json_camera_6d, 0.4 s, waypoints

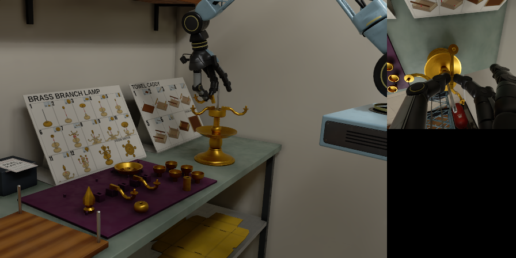R 55 -132 1581, 17 92 35, 64 -37 67, 2, tips 0 -13 175, 30 95 176, 0 12 177, -30 96 176. Camera 476, 5 -97 -23
{"arm": {"position": [0.055, -0.132, 1.581], "rotation": [-0.747, -0.114, 0.654, 0.643, -0.374, 0.669], "gripper": 0.002, "thumb": [0.000, -0.013, 0.175], "index": [0.030, 0.095, 0.176], "middle": [0.000, 0.012, 0.177], "ring": [-0.030, 0.096, 0.176]}}

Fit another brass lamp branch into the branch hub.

{"arm": {"position": [0.059, -0.124, 1.579], "rotation": [-0.750, -0.114, 0.651, 0.639, -0.378, 0.670], "gripper": 0.000, "thumb": [0.000, 0.007, 0.166], "index": [0.030, 0.096, 0.176], "middle": [0.000, -0.019, 0.160], "ring": [-0.030, 0.096, 0.175]}}
